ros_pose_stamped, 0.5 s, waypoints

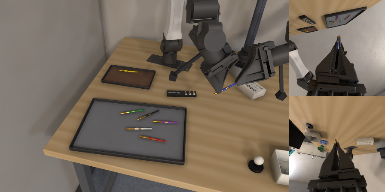R 331 -45 926, -8 61 -79, -82 -49 -29, 5. L 291 10 946, 47 -82 -31, 85 33 41, 16. Camera 958 12 1398, -69 -33 -64, -43 90 0
right_pose: {position: {x: 0.3308, y: -0.0451, z: 0.9256}, orientation: {x: -0.843, y: 0.429, z: 0.186, w: 0.266}}
right_gripper: {position: 0.0054}
left_pose: {position: {x: 0.2905, y: 0.0102, z: 0.9462}, orientation: {x: 0.551, y: 0.594, z: -0.173, w: 0.560}}
left_gripper: {position: 0.0163}

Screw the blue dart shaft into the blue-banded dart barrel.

right_pose: {position: {x: 0.3318, y: -0.0446, z: 0.9258}, orientation: {x: -0.842, y: 0.428, z: 0.185, w: 0.271}}
right_gripper: {position: 0.0006}
left_pose: {position: {x: 0.2901, y: 0.0068, z: 0.9508}, orientation: {x: 0.096, y: 0.801, z: -0.366, w: 0.464}}
